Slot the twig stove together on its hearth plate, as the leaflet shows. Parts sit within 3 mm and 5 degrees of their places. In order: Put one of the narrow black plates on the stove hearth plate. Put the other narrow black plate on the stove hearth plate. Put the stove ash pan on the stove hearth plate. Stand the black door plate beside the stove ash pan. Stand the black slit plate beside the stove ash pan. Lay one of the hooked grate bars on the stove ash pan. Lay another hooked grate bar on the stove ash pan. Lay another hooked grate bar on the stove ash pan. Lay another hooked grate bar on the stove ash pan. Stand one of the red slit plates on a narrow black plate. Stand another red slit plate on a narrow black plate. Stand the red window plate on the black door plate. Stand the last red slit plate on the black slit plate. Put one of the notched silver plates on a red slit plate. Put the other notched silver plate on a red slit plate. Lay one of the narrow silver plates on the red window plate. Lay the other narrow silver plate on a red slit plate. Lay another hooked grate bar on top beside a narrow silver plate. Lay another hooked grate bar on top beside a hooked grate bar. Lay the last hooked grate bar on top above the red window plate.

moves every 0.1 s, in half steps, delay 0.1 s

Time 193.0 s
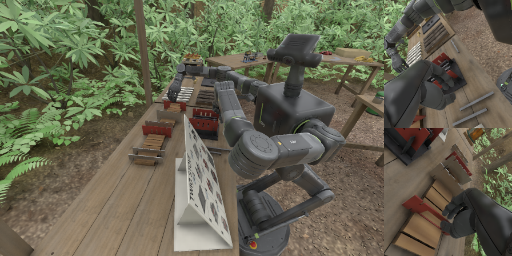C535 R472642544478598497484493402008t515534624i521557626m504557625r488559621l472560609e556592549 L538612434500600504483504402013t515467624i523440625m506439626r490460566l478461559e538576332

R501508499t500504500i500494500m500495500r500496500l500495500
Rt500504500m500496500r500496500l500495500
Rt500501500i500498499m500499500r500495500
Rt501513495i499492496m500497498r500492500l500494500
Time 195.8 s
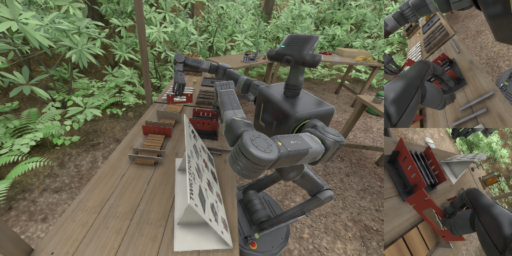C535 R486616513483597484541492409000t517540624i522552626m505551625r487547620l472549609e554587548 L538612434500600504483504402013t515467624i523440625m506439626r490460566l478461559e538576332

R578470416499436499500e493492495
R580472419499436499500e493488495
R585472421497436497500e492488494
R587476424497438497500
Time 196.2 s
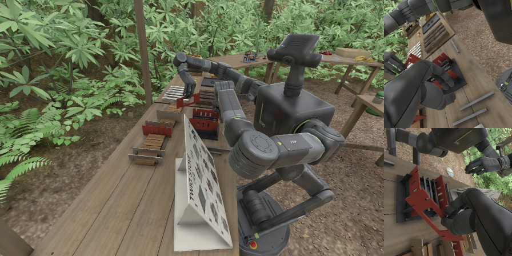C535 R499612499490597479571492430000t516540624i522552626m505551625r488548621l472549609e553585547 L538612434500600504483504402013t515467624i523440625m506439626r490460566l478461559e538576332

R589476425497436497500
R593480430499436499500
R597484434497436497500
R603494444497438497500
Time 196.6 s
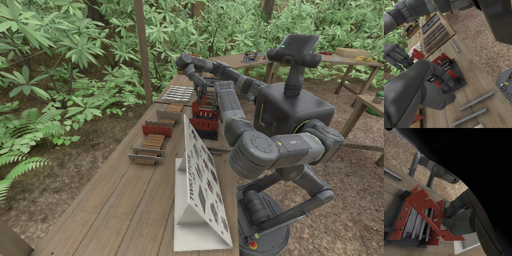C535 R516608486501597476593491465000t516540624i522552626m505551625r488548621l472549609e550584545 L538612434500600504483504402013t515467624i523440625m506439626r490460566l478461559e538576332

R607506457497444497500e494496497
R592522476500456497500e506500503
R565534495500474497500
R535532506499488499500
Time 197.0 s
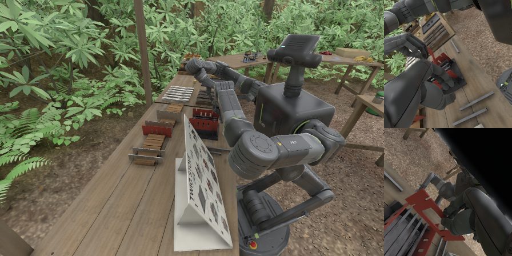C535 R535611479510597478599489499000t516540624i522552626m505551625r488548621l472549609e549583544 L538612434500600504483504402013t515467624i523440625m506439626r490460566l478461559e538576332

R515520505
R506504500t500533483r501496498
hold
hold
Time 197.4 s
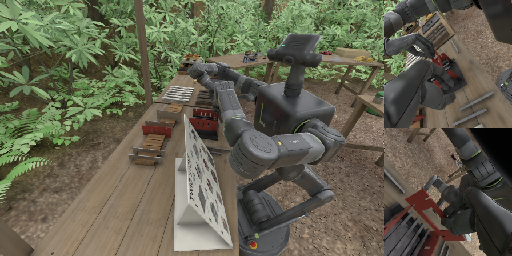C535 R537615480511597477599489502000t516540624i522552626m505551625r488547621l472549609e551585546 L538612434500600504483504402013t515467624i523440625m506439626r490460566l478461559e538576332

R503498500496504498500r500498499
R501502501493506498500
R501504501493506498500
R503504500
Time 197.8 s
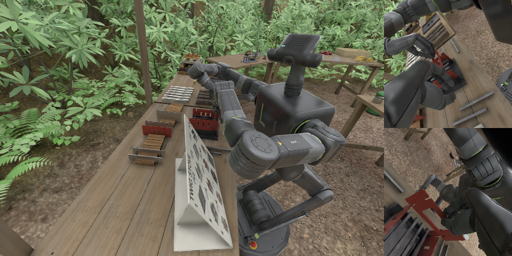C535 R537615480512596474599488500000t516540624i522552626m505551625r488548621l472549609e552586547 L538612434500600504483504402013t515467624i523440625m506439626r490460566l478461559e538576332

R503510497
R503518497
R503522497
R503522500
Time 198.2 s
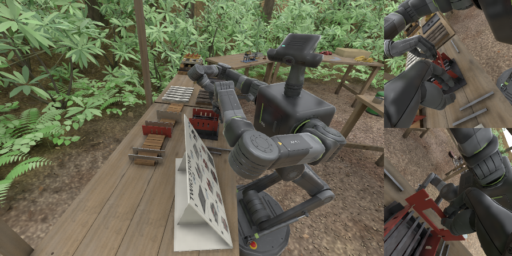C535 R538618480512596473599488499000t516540624i522552626m505551625r488548621l472549609e553587547 L538612434500600504483504402013t515467624i523440625m506439626r490460566l478461559e538576332

R503520500
R501522499
R503520497
R503520497
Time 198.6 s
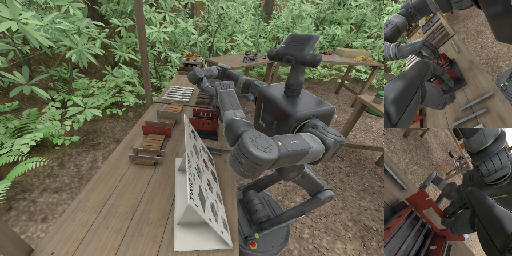C535 R538623480512596473599487499000t516540624i522552626m505551625r488548621l472549609e554588548 L538612434500600504483504402013t515467624i523440625m506439626r490460566l478461559e538576332

R501512499
hold
R501498499
hold
hold
